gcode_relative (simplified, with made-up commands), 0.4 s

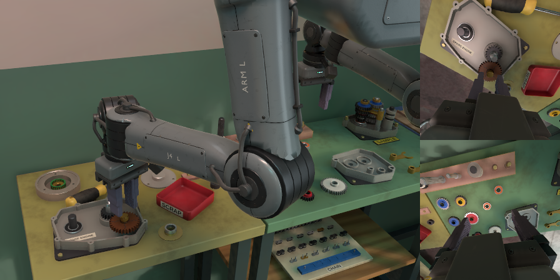R 429 -221 156, 0 0 -100, 0 -100 0, 94. L 276 330 82, 0 0 -100, 42 -91 0, 28. Base. Camera -480 511 682, 78 -38 -50, -41 -91 5

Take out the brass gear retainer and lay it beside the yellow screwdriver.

T2 G91 G1 X0.0 Y-0.1 Z-14.1
